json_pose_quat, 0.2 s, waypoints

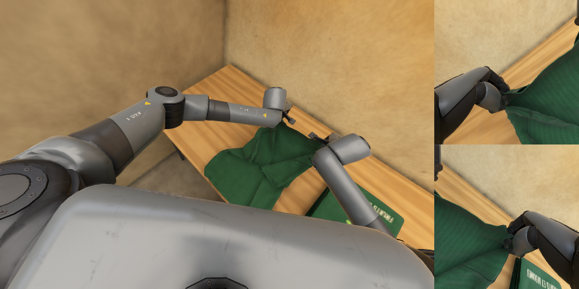R 446 -380 182, 4 -2 -100, 79 -62 4, 0, tips 16 50 119, 25 58 124, 6 59 125, -13 52 121. L 585 -209 181, 4 -3 -100, -79 61 -5, 0, tips 16 -47 120, 25 -59 124, 6 -58 124, -13 -53 121. Base. Head 9 62. Camera 114 9 733, 46 7 -88, 16 -99 0
{"right": {"position": [0.446, -0.380, 0.182], "rotation": [0.018, 0.899, 0.438, 0.011], "gripper": 0.000, "thumb": [0.016, 0.050, 0.119], "index": [0.025, 0.058, 0.124], "middle": [0.006, 0.059, 0.125], "ring": [-0.013, 0.052, 0.121]}, "left": {"position": [0.585, -0.209, 0.181], "rotation": [0.012, -0.439, 0.898, -0.022], "gripper": 0.000, "thumb": [0.016, -0.047, 0.120], "index": [0.025, -0.059, 0.124], "middle": [0.006, -0.058, 0.124], "ring": [-0.013, -0.053, 0.121]}, "base": [0.000, 0.000, 0.000], "head": [0.156, 1.083]}

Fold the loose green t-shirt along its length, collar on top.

{"right": {"position": [0.446, -0.380, 0.183], "rotation": [0.018, 0.899, 0.438, 0.010], "thumb": [0.022, 0.074, 0.104], "index": [0.023, 0.037, 0.114], "middle": [0.006, 0.045, 0.119], "ring": [-0.013, 0.053, 0.121]}, "left": {"position": [0.586, -0.208, 0.182], "rotation": [0.012, -0.440, 0.898, -0.022], "thumb": [0.022, -0.074, 0.104], "index": [0.023, -0.036, 0.114], "middle": [0.006, -0.048, 0.119]}, "base": [0.001, 0.000, -0.002]}
